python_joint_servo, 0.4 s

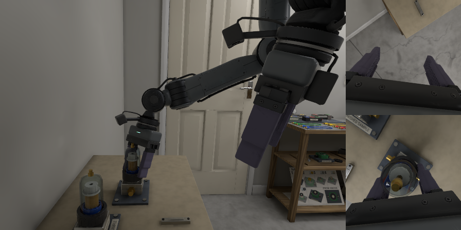R joints -7 -12 14 80 -16 -59 134, 408 -179 71, 24 24 -94, 70 -71 0, 57. L joints -37 18 -35 134 36 -77 138, 201 116 252, 19 -17 -97, -67 -74 0, 94. Torso joints 664. Base. Camera 353 384 344, -9 -98 -19, -100 8 4
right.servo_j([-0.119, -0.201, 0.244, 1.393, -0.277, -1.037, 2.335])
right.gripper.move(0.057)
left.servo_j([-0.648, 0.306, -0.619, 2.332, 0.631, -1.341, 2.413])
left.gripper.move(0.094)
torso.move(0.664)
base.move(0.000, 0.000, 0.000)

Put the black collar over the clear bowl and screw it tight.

right.servo_j([-0.189, -0.194, 0.083, 1.437, 0.027, -0.915, 2.649])
right.gripper.move(0.049)
left.servo_j([-0.652, 0.300, -0.614, 2.330, 0.627, -1.338, 2.409])
torso.move(0.665)
